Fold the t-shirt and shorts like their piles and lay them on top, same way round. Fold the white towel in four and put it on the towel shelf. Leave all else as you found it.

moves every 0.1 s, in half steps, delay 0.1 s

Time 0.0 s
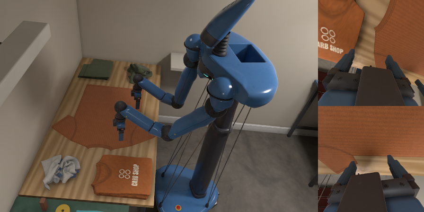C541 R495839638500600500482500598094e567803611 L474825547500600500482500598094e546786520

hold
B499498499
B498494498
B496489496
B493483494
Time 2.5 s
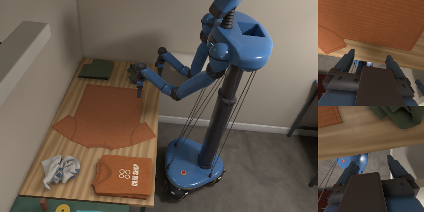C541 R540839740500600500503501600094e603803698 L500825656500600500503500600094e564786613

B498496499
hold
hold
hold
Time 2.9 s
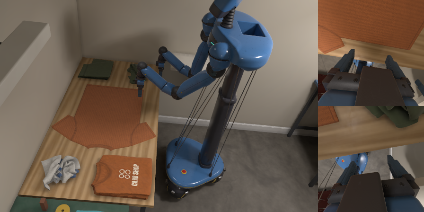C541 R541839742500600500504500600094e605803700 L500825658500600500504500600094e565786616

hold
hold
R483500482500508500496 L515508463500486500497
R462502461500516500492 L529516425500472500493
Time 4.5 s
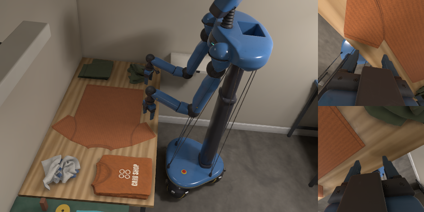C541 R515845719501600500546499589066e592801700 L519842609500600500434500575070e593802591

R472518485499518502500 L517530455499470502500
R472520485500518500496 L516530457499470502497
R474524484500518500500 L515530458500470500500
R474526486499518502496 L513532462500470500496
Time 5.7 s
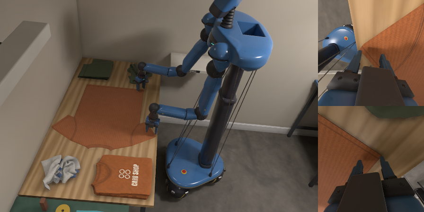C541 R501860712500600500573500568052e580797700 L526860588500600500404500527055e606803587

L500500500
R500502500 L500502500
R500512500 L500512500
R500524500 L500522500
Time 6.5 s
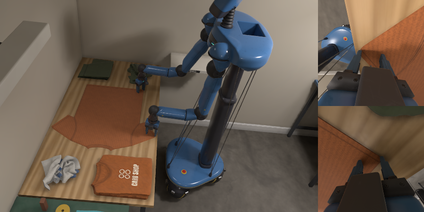C541 R501866712500600500573500568052e579796700 L526866588500600500404500526055e606803587

R500510500 L500510500
R502510501 L500508500
R500512500
hold
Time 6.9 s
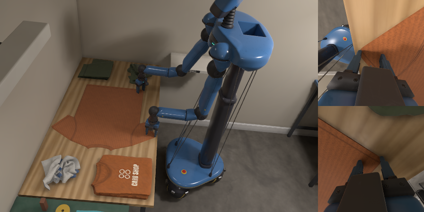C541 R501867712499600500573501568052e579796700 L526867588499600500404499526055e605803587

L500510500
hold
R502510501500500500493 L500508500500500500493
R502508501 L500506500
R500506500499500497490 L500504500498500499490
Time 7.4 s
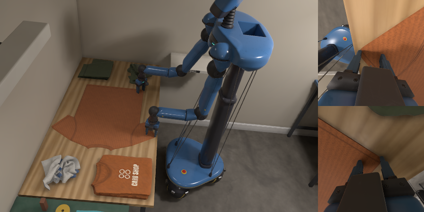C541 R501867712499600500573500568052e579796700 L526867588500600500404499526054e605803587

R498506499499500497490 L497504501498500499493
R497506496500500500490 L495504502500500500490
R497506494500500500490 L492504502
R495506493500500500490 L492504502500500500492
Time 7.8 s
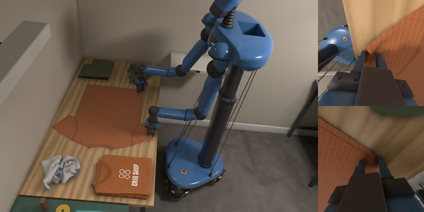C541 R500867712500600500573500568042e578796700 L525867588500600500404500526035e605803587

R494506494498500499490 L490504502
R494506494 L490504502500500500492
R496506495500500500490 L492504502
R497506494500500500490 L494504503501500498493
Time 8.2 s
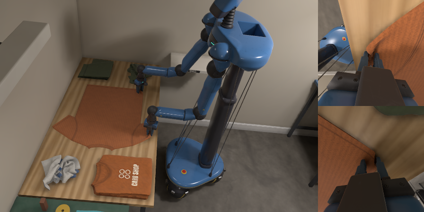C541 R499867711500600500573500568025e577795700 L523867589499600500404500526020e603803587

R497506494501500498490 L492504502
R495506493500500500490 L492504502500500500494
R494506494498500499494 L490504502500500500494
R494506494498500499494 L492504502
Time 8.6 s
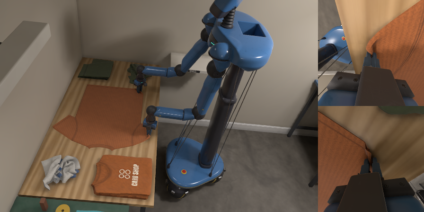C541 R498867710499600500573500568006e576795699 L522867589500600500404500526005e601803587

R494506494 L492504502
R495506493 L492504502
L494504503
hold
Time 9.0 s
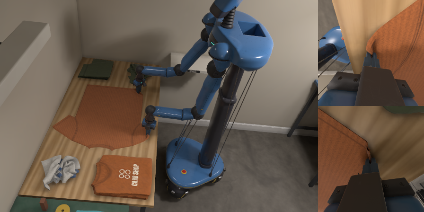C541 R496867709500600500573500568004e575794699 L520867590500600500404500526005e600803587

L497504501
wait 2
R504498500 L504494500
R512490499 L510486498
R518488500 L514484499
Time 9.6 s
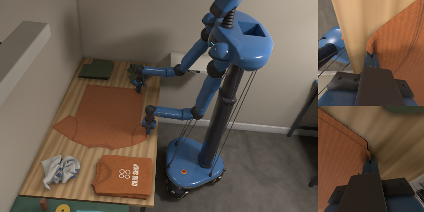C541 R497866709500600500573500568004e576795699 L521866590500600500404500526005e601803587

R522486501 L523486499
R530490500 L532488499
R537494499 L539490498
R547496498 L547494498
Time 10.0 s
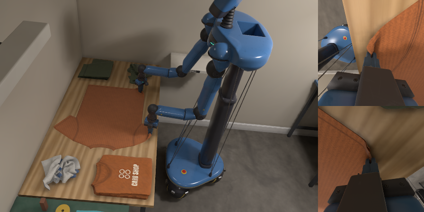C541 R503864709500600500573500568004e583798698 L526863589500600500404500526005e607804587

R556496498 L554496497
R560496498 L561494496
R563496497 L563494497
R560496498 L560496498
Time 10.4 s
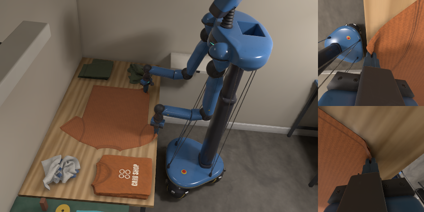C541 R513863708500600500573501568004e593801697 L537862589500600500404500526005e617803586

R556498498 L554496497
R548498499 L548496499
R544498498 L544496498
R541498499 L542494497
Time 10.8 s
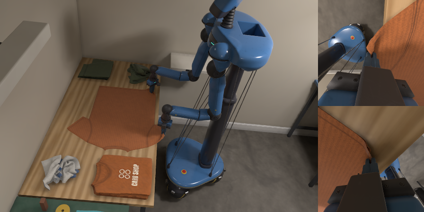C541 R526862708500600500573501568004e605803696 L549861588500600500404500526005e629802586

R541498499 L542494497
R539496498 L539494498
R538496497 L537494499
R537498499 L537496499
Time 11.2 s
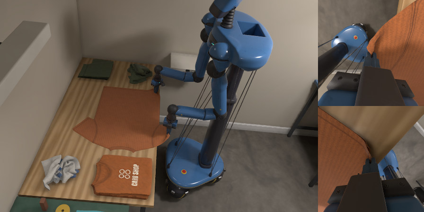C541 R535862707500600500573501568004e614804694 L558859588500600500404500526005e638799586

R532498499 L532496499
R519498499 L519496499
hold
L500500500
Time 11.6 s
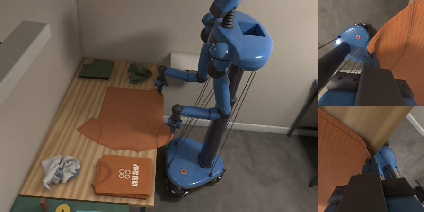C541 R541861707500600500573501568004e620803693 L565859588500600500404500526005e645797586

hold
hold
hold
hold
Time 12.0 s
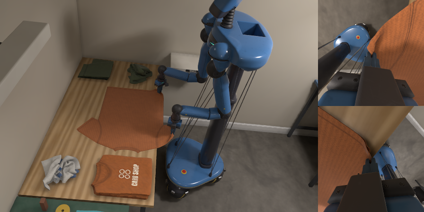C541 R541861707500600500573500568004e620803693 L565859588500600500404500526005e645797586

hold
R500500500
R500498500 L497494501499500502500
R496490500 L484468500499500506500
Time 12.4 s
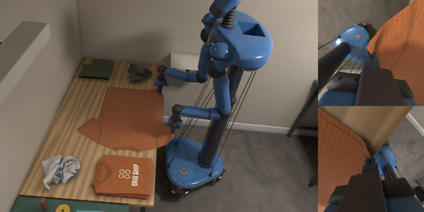C541 R541861707500600500573500568004e620803693 L565858588500600500404500526005e645797586

R488482501501500503500 L470444500500500509500
R486480501 L463438501501500512500
R486482501501500503500 L458442503501500512500
R484484500 L456450502501500512500
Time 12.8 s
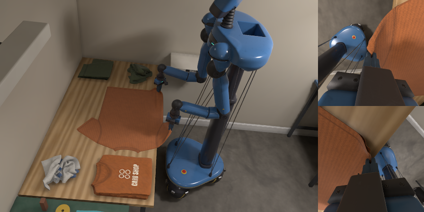C541 R539858707498600500573501568004e619803693 L558847588492600500404493526005e643797586

R482488500499500502500 L453456502501500512500
R481490501500500500500 L449462502501500507500
R481490501500500496500 L444466502500500504500
R479490500500500491500 L440470502500500504500
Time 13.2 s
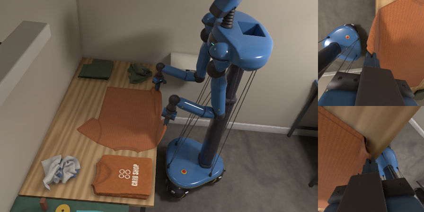C541 R535855707498600500573501568004e615804694 L547837588485599501405486526005e634800586

R477492501500500491500 L436472502
R477492501499500493500 L433476503501500503500
R477494501499500493500 L431480502500500504500
R477496501499500493500 L433484503500500504500
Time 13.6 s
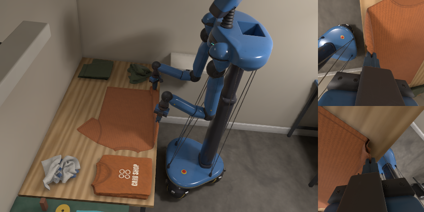C541 R530853707504600500573497568004e607803695 L532832589483599501405483526005e619803586

R477496501500500491500 L435490504
R477498501500500491500 L433500503499500497500
R477502501499500488500 L433510503499500493500
R477504501499500488500 L431518502499500493500
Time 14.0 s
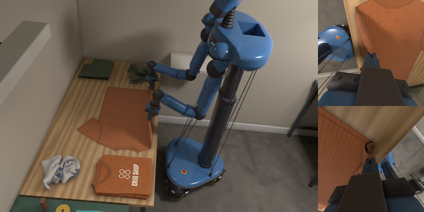C541 R525853708512599500573492568004e598802697 L517831590484599500405484526005e603803587

R477504501499500488500 L431524502499500493500
R477506501499500488500 L433530503499500493500
R477508501500500491500 L436534502500500491500
R479508500500500491500 L443534501500500491500
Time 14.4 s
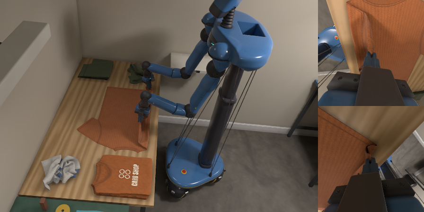C541 R519854708521598499572486568004e588800698 L502837590490600500404491526005e587800587

R482508500499500488500 L447534501499500493500
R484508500500500491500 L453534502500500491500
R486510501499500493500 L458534503500500491500
R486512501499500493500 L462536500498500490500
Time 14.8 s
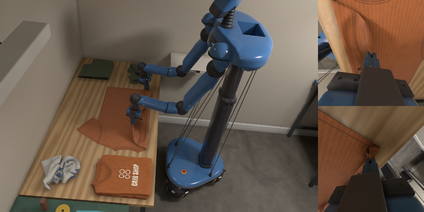C541 R515857708529596499570480568004e577796699 L489846591499600500404499526005e569794588

R486512501499500493500 L463540501499500488500
R488514501499500493500 L465542502499500488500
R488514501499500493500 L470544502499500488500
R491514500501500494500 L475544500501500489500
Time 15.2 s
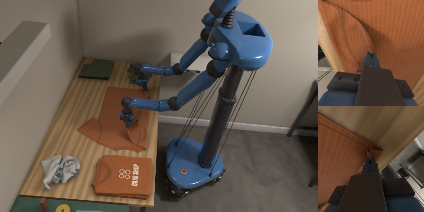C541 R512860708534594498569476568004e570792700 L481856591509600499404509526005e555785589

R493514501501500494500 L479540500500500491500
R497510501500500496500 L489524499
L497508501
L503500499500500500500
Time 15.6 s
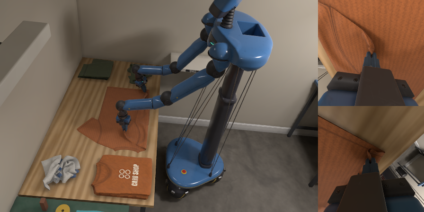C541 R511862708538593499568473568004e566790700 L478862591514599499404513526005e546777589

hold
R500498500
hold
hold
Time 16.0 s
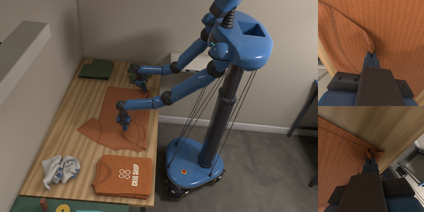C541 R511862708537593499568474568004e566790700 L479862591514599499404513526005e546777589

R498498499
L502500501
hold
hold
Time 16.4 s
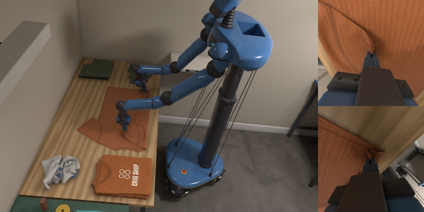C541 R511862708537593499568474568004e566790700 L479862591514599499404513526005e546778589

hold
hold
hold
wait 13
R500500500514536499500 L500500500498490499500
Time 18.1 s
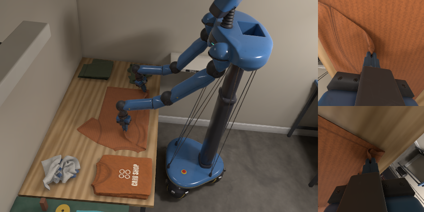C541 R511862708537593499568474568004e566790700 L479862591514599499404513526005e546778589

R500500500528572499500 L500500500497478501500
R500500500532582499500 L500498500497474501500
R502500501535584498500 L500498500496474500500
R502498501535584498500 L500498500496474500500
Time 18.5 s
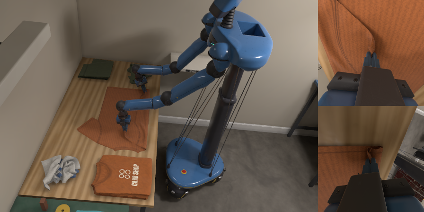C541 R511862708538593498592463510004e566790700 L479862591514599499401514508005e546777589

R500498500534584500500 L500500500497474501500
R500500500534584500500 L500500500497474501500
R500500500530576498500 L500500500496478500500
R500500500519546499500 L500498500498486499500
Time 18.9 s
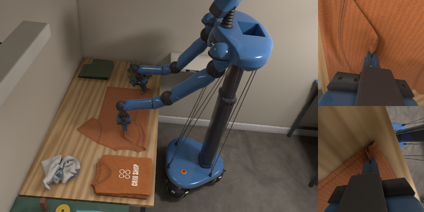C541 R511862708538593499581466452004e566790700 L479862591514599499401514490005e546777589

R500500500506516501506 L500498500500496500505
R502500501
R502498501500500500500
hold
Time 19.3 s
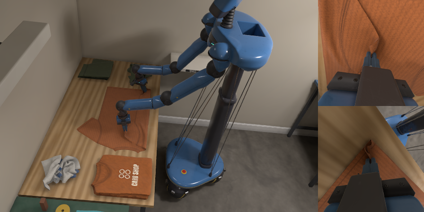C541 R511862708537593498574469440004e566790700 L479862591514599499402514487009e546777589

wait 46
R500500500500500500510 L500500500500500500511
hold
hold
hold
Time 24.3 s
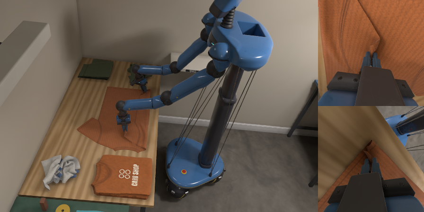C541 R511862708537593498574469440019e566790700 L479862591514599499402514487010e546777589

hold
hold
R500498500500500500510 L502498501500500500510
hold
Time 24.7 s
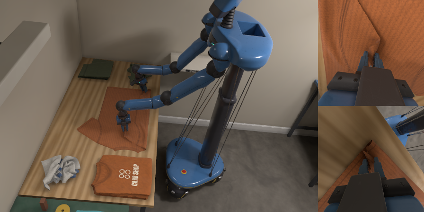C541 R511862708537593498574469440027e566790700 L479862591514599499402514487027e546777589

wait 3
R502500501
R503500499
R503500499
hold
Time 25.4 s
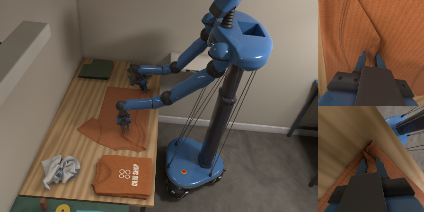C541 R511862708538593498574469440030e566790700 L479862591514599499402514487030e546777589

hold
hold
R499502502502500510500 L498504499501500507500
R498504504500500521500 L496506498500500513500
R498504504500500525500 L498506499500500516500
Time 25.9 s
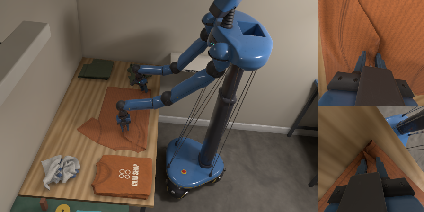C541 R510862708535594499575472440030e568791700 L478862591512599500402512487030e547779589

R495504504500500525500 L495504502501500519500
R495504504501500523500 L491504500500500518500
R492504507502500522500 L489504499500500516500
R488504510500500516500 L485502499501500512500
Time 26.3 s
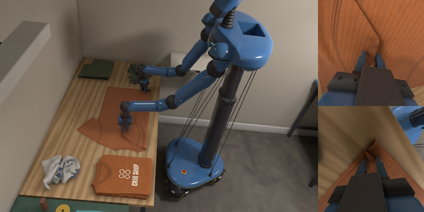C541 R510863709514599499579488439030e581797699 L477863591497600500401497487030e557786588

R486502513501500512500 L481502497
R482502517500500509500 L475500496500500504500
R476502519500500509500 L471500496500500504500
R474500520501500507500 L469500495500500504500
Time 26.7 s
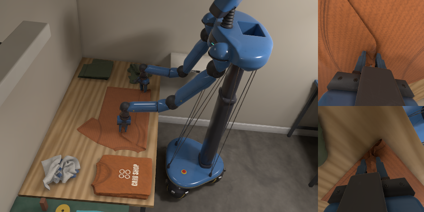C541 R506864713506600499579495439030e581797700 L472864590492600500401492487030e553783588

R475500521501500507500 L467500494500500504500
R475500521500500509500 L467500494502500505500
R476500519500500509500 L469498495502500505500
R477500513502500510500 L475500496500500504500
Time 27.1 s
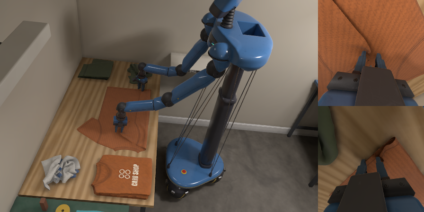C541 R501864717500600500580499439030e579796701 L465864589489599500401489487030e547778588

R482498508501500507503 L480498499500500504503
R486490504500500504500 L487492500500500504500
R487480502501500503506 L488484501500500504506
R490468502 L491472500
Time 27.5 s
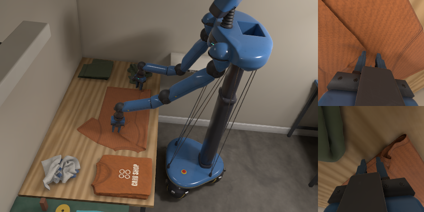C541 R496863719495600500580504439030e577795702 L461863589486599500402486487030e543774587

R493456501500500500510 L493464501501500503504
R493446501 L495456502
R494446499 L497456501501500503500
R498468499 L500472500
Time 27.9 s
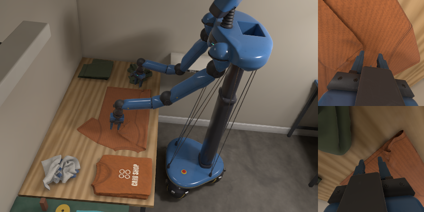C541 R494854719494600500579504439040e576795702 L459856589484599501402484487040e546777587

R500490500
hold
hold
hold
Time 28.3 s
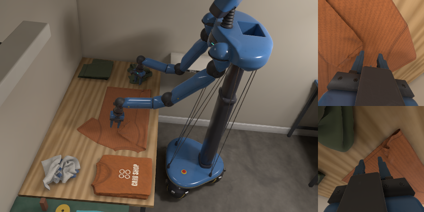C541 R494850719495600500579504439040e575794703 L459852589483599501402483487040e547778587

B502500500
B506500500
B510500500
B514500500
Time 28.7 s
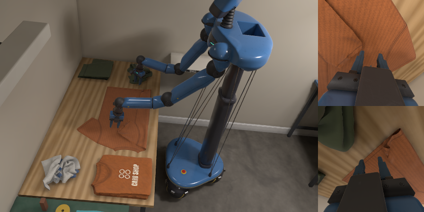C541 R493850719494600500579505439040e573794703 L457852589483598501402483487040e545778587

B518500500
B521500499
B524500499
B527501500
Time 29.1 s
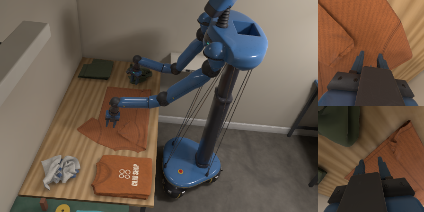C541 R485850720495600500579504439040e567794703 L450852589483599501402483487040e538778588

B529501500
B530500499
B531500500
B532500500
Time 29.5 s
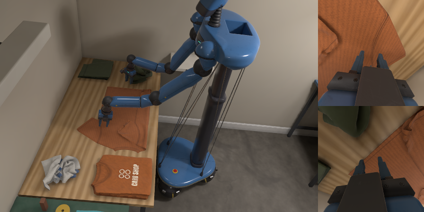C541 R471850720495600500579504439040e550794703 L435852590483599501402483487040e522778588

B532500499
B531500499
B530500500
B529500500
